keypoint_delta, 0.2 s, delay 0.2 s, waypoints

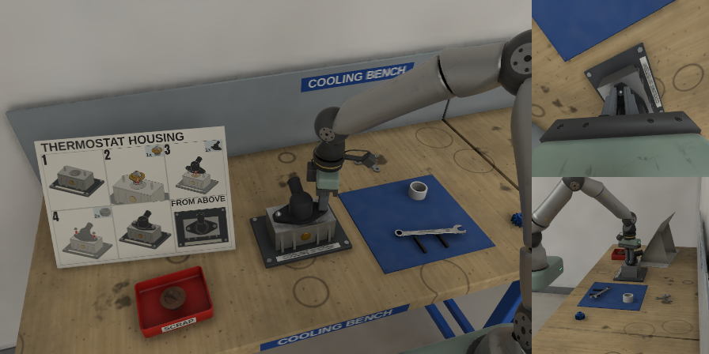R 131 707 715, -1 100 1, -8 0 -100, 12. Camera 1657, -1 66 75, 100 1 0

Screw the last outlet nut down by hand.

R499500500516500479488499521
